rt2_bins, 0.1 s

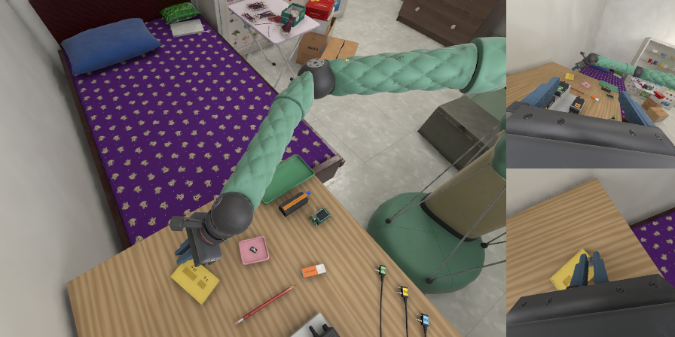R 1017 -510 70, 65 -23 -72, -33 -95 0, 11. L 848 89 290, 11 -99 -7, -99 -11 8, 110. Camera 970 -282 706, -34 -41 -85, -77 64 -1

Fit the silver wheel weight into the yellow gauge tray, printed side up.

0 128 133 128 128 128 114 237 128 128 128 128 128 128 0
